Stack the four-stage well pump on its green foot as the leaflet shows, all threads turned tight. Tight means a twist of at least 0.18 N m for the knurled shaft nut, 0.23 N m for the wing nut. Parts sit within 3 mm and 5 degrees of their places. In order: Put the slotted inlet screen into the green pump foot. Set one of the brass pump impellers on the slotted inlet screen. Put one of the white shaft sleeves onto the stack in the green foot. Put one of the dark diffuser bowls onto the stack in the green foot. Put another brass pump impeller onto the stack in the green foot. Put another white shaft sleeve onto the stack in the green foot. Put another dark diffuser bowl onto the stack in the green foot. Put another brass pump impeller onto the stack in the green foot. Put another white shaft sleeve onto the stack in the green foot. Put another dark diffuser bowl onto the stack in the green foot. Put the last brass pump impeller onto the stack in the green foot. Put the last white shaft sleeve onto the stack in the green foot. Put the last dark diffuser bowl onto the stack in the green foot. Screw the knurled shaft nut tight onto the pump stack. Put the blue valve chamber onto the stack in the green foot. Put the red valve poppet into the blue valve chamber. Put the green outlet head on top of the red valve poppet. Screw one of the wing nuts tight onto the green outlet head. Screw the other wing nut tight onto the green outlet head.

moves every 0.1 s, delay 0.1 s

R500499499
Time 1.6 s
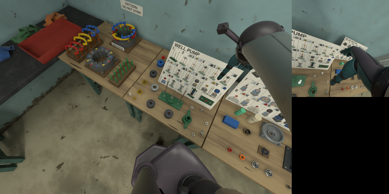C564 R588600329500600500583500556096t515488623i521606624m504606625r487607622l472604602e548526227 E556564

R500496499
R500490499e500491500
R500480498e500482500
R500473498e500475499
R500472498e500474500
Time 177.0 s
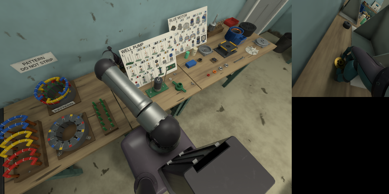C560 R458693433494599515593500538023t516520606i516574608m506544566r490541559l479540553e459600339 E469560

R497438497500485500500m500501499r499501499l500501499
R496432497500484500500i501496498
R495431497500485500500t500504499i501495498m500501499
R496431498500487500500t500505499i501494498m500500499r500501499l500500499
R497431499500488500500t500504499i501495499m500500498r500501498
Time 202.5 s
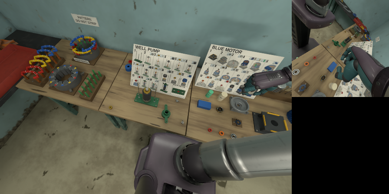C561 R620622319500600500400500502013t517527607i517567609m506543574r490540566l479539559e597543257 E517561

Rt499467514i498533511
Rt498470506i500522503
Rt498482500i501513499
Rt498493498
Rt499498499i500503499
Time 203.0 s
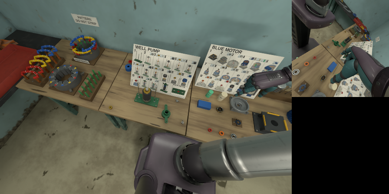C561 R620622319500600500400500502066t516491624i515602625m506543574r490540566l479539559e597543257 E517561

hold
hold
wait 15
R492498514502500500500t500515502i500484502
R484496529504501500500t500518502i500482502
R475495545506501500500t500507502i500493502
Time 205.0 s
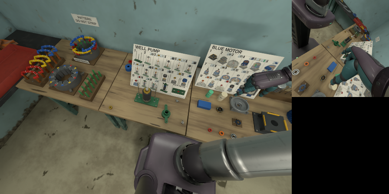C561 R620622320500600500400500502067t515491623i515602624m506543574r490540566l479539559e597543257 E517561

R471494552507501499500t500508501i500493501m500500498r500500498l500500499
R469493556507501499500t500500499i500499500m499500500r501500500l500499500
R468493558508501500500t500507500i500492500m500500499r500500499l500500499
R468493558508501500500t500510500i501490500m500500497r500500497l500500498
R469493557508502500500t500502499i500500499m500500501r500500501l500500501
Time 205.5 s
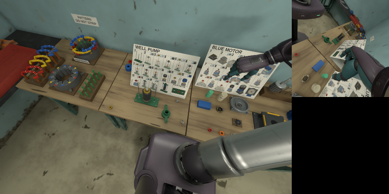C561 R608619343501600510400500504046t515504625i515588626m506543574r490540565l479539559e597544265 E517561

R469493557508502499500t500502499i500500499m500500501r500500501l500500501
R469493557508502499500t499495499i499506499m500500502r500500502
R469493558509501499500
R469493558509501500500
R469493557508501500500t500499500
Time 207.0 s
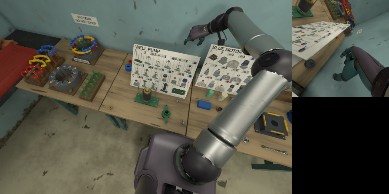C561 R572628413504592539400500509045t515506624i515587625m506543574r490540566l478539559e591566307 E517561

R501559500
R501559500
R501559501
R501556500
R500552500500501500500
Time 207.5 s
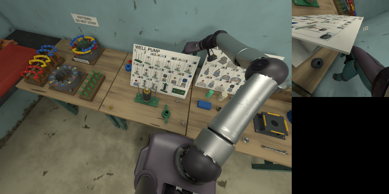C561 R572652414504592539401500510045t515506624i515587625m506543574r490540566l478539559e596577311 E517561

R499546499
R498542499
R497535499501501500500
R497527499
R498516499
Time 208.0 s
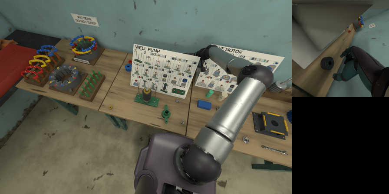C561 R572674415504592539401500511045t515506624i515587625m506543574r490540566l478539559e598588315 E517561

hold
hold
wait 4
R501499499
hold
hold
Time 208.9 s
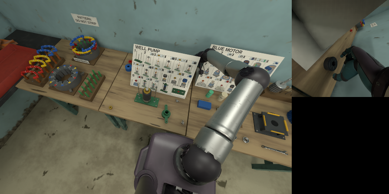C561 R572680415505592540401500512045t515506624i515587625m506543574r490540566l478539559e598591316 E517561

hold
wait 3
R499509498500501500500
R498519498
R498524498
R499520500500501500500
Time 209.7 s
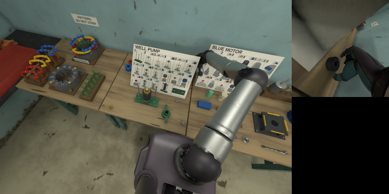C561 R572684414505592540401500512045t515506624i515587625m506543574r490540566l478539559e599593316 E517561

R500512499
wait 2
R500499499
hold
Rt500505500i500494500
hold
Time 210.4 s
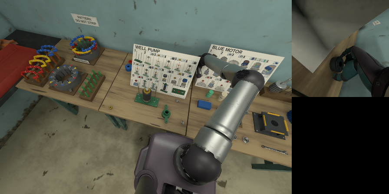C561 R571689414505592539401500513045t515506624i515587625m506543574r490540566l478539559e599596317 E517561

Rt500505500i500494500
Rt500505500i500494500
hold
Rt501500500i500499500
Rt501507500i501493500m500500499r500501499
Rt501514499i502487499m500500497r500500497l501500497
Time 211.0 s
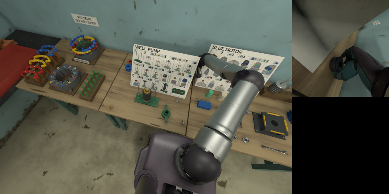C561 R571689414505592539401500513036t515511624i515580625m506543574r490540566l478539559e599596317 E517561

Rt501518498i502483498
Rm500500497r500500497
R500497499t501519498i502482497m500500497r500500497l501501498
R501483499500499500500m500500497l501501498
R503465499m500500497r500500497l500500498
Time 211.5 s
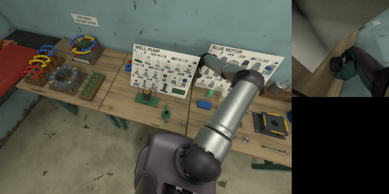C561 R571688414505592539401500513034t515512624i515579625m506543570r490540562l479540556e599596317 E517561

R504447499500498500500i501481497m500500497l500500498
R504437499m500500497r500501497l500500498
R503433499500498500500
R502432498m500501497l500501498
R501432498500498500500
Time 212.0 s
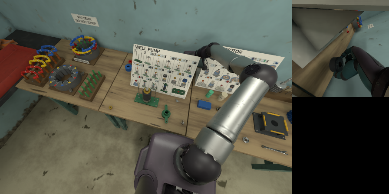C561 R573667414504592540401500511033t515512625i515579625m506543565r490541558l479540553e598583313 E517561

R499431498r499501499
R499431498500498500500
R498431497
R498432497500498500500m500501500r500501499l500501499
R497433495500498500500
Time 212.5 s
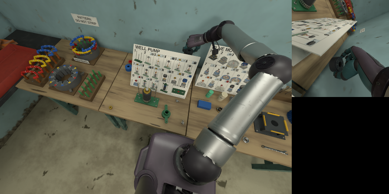C561 R573637414504592540400500508034t515512625i515579625m506544563r490542557l478541551e594570308 E517561

R489438489500494500500
R479446479499490500500
R467465468499484500500
R459482459500480500500
R454495455500478501500
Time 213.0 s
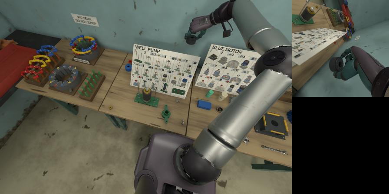C561 R566612408499592540400501497034t515512625i515579625m506545563r490542556l478542551e589560304 E517561

R452498454500477501500
R451500453499477500500
R451500453499477500500
R451500453500477500500
R452499454500477501500
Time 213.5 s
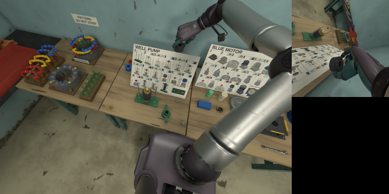C561 R544610388486592537407501463034t515512625i515579625m506545563r490542556l478542551e587552295 E517561

R452499454499477501500
R452499454499477500500
R451500454499477500500e487491497
R452501454500477500500
R453506455500477501500
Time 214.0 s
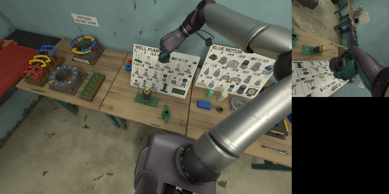C561 R522610368474592530425500433034t515512625i515579625m506545563r490542556l478542551e584547292 E517561

R457514459500479501500
R465528466499483500500
R475540475499488500500
R485548484500493500500
R493551491500496501500
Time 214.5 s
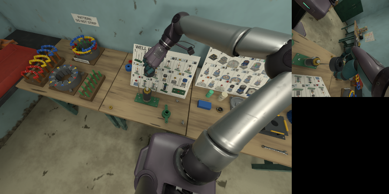C561 R505617352467592521447500415034t515512625i515579625m506545563r490542556l478542551e580547295 E517561

R499551496
R501548498
R501540499
R501529498
R501516498
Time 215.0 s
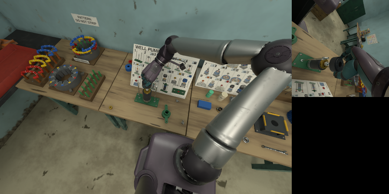C561 R502641349465592519451499413034t515512625i515579625m506545563r490542556l478542551e582555304 E517561

hold
hold
R500500499
hold
hold
hold
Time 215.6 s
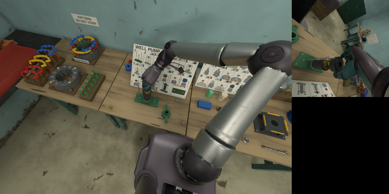C561 R502646349465592519451499413034t515512625i515579625m506545563r490542556l478542551e583557306 E517561

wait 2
R501508498
R501518497501500499500
R502525497
R502524497e499509509
R502520498e500508508
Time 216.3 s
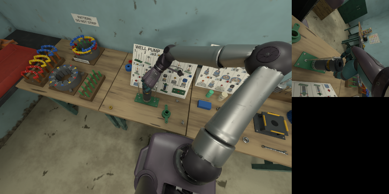C561 R503652349466592520451500413034t515512625i515579625m506545563r490542556l478542551e583559308 E517561

R501515498e499506506
hold
R500503499
hold
hold
Rt502512499i501488499
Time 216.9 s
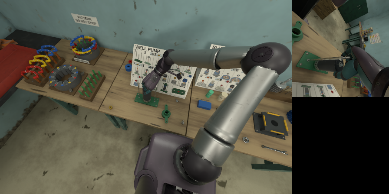C561 R503657349466592520451501413035t515512625i515579626m506545563r490542556l478542551e582562310 E517561

Rt500503500i500497500
Rt500498500i500501500
Rt500496500i500503500
Rt500495500i500506500m500500501r500500501l500500501
Ri500506500m500499505r500500503l500498504
Rt500499500i500504500m500500506r500499504l500499503
Ri500501500m500500506r500498507l500499504
R501495499m500500505r500500504
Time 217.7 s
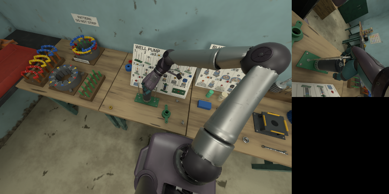C561 R503657349466592520451501413043t515507625i515586626m506545567r490542559l478541553e582562310 E517561

R501484499m500499504r500500504l501498504
R501470499m500499504r500500502
R500456498r500499503l501499503
R500446499
R500440499
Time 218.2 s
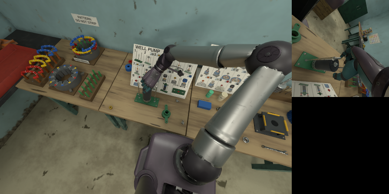C561 R503649348466592520451501413042t515507625i515586626m506544574r490541565l479539558e582557306 E517561

R500441499
R501447498
R501457498
R500473499
hold
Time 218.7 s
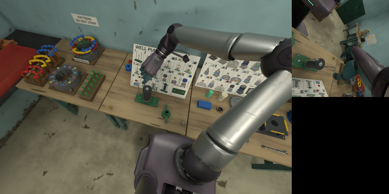C561 R503624348466592520451501413042t515507625i515586626m506544574r490540566l479539559e580548297 E517561

R500497499
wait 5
R501500499
hold
hold
hold
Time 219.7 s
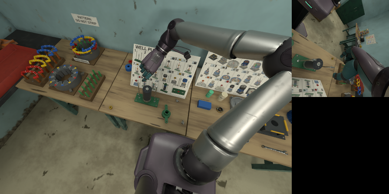C561 R503622349466592520451501413042t515507625i515586626m506544574r490540566l479539559e580547296 E517561

B498500500
B489499500
B475499501
B460499501
B449499501
B443499501
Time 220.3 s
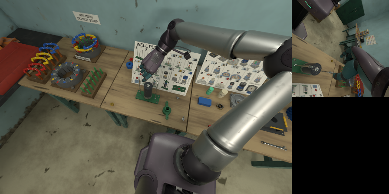C561 R502622348466592520451500413042t515507625i515586626m506544574r490540566l479539559e579547292 E517561

B444499501
B450499501
B460499501
B473499500
hold
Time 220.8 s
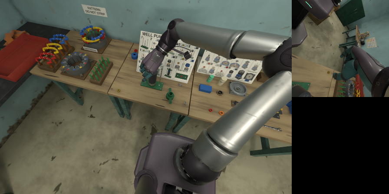C561 R503622349466592520451501413042t515508625i515586626m506544574r490540566l479539559e580548297 E517561

hold
hold
hold
hold
hold
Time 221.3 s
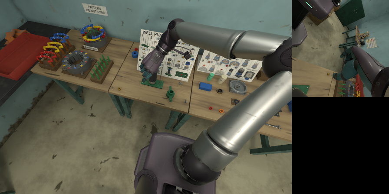C561 R503622349466592520451500413042t515508625i515586626m506544574r490540566l479539559e580548296 E517561

hold
hold
hold
Re490492496
Re479485492
Re471481490
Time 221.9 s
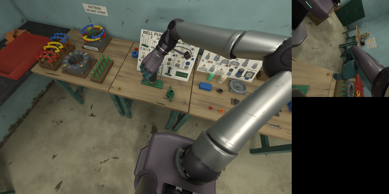C561 R503622349466592520451500413042t515508625i515586626m506544574r490540566l479539559e579547296 E517561

Re470483490
Re470485491
Re471486492
Re471488492
Re472490493
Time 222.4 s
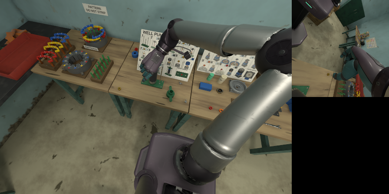C561 R503622349466592520451500413042t515508625i515586626m506544574r490540566l479539559e567539291 E517561

Re474492494
hold
hold
hold
hold
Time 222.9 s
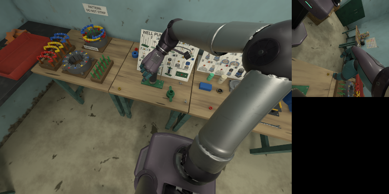C561 R503622349466592520451501413042t515508625i515586626m506544574r490540566l479539559e558536289 E517561

hold
Rt500499500i501501500m500500501
Rt500495500i502506500m499501513
Rt500488500i505514500m498515536
Rt500483499i506516499m499546547
Rt500485498i506510499m501558535
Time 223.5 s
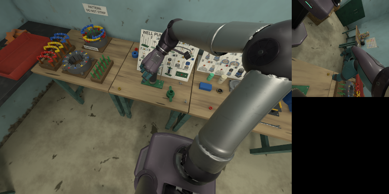C561 R503622349466592520451501413059t515499625i518597626m505550601r490540566l479539559e557536289 E517561

Ri504506499m502542514
Rm502523501
hold
hold
Rm500502500
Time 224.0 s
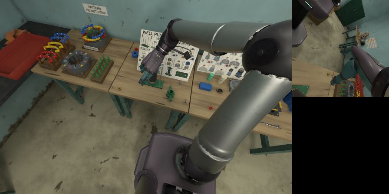C561 R503622349466592520451501413096t515488623i523606624m507605625r490540566l479539559e558536289 E517561

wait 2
R491503503499501499500t500517502i500489501m500488500
R480509508498501498500
R469523514497502497500t500514501i500487500m500489500
R463535516497502496500t500509500i500489500m500488500
R461543517497503495500t500510500i500488500m500488500e478526540
